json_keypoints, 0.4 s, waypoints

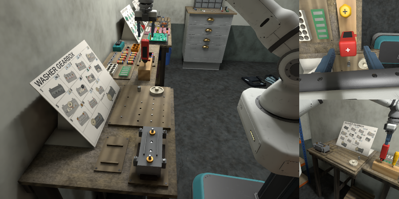R 619 -423 238, 0 0 -100, -99 -11 0, 61. Base. Camera 429 581 517, 13 -81 -57, -99 -17 1
{"arm": {"points": [619.0, -422.4, 358.5, 659.4, -418.1, 238.6, 579.3, -427.3, 238.3]}, "base": [0.0, 0.0, 0.000]}

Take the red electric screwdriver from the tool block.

{"arm": {"points": [620.8, -420.6, 352.2, 661.2, -416.6, 232.3, 580.9, -424.8, 232.2]}, "base": [0.2, 0.0, 0.000]}
